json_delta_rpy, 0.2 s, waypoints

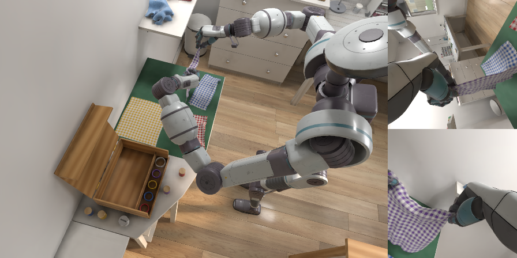R 642 -355 282, 39 3 -92, 92 4 39, 0, tips 20 52 154, 30 67 156, 5 61 154. L 641 -156 267, 25 -87 -44, 96 29 -4, 0, tips 18 -47 154, 30 -60 154, 5 -62 155. Base. Camera 440 741 1328, 7 -49 -87, -95 -29 9

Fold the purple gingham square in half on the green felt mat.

{"right": {"position": {"x": 1.4, "y": -3.1, "z": -8.3}, "rotation": {"roll": 0.2, "pitch": -2.4, "yaw": -0.1}, "thumb": {"thumb_x": 2.3, "thumb_y": 11.3, "thumb_z": -3.5}, "index": {"index_x": -0.7, "index_y": -8.5, "index_z": -2.9}, "middle": {"middle_x": 0.4, "middle_y": -2.0, "middle_z": -1.2}}, "left": {"position": {"x": 2.5, "y": -2.4, "z": -11.4}, "rotation": {"roll": 0.3, "pitch": -3.5, "yaw": -0.8}, "thumb": {"thumb_x": 4.0, "thumb_y": -11.9, "thumb_z": -3.4}, "index": {"index_x": -0.8, "index_y": 5.3, "index_z": -1.6}, "middle": {"middle_x": 0.6, "middle_y": 3.8, "middle_z": -1.8}}}
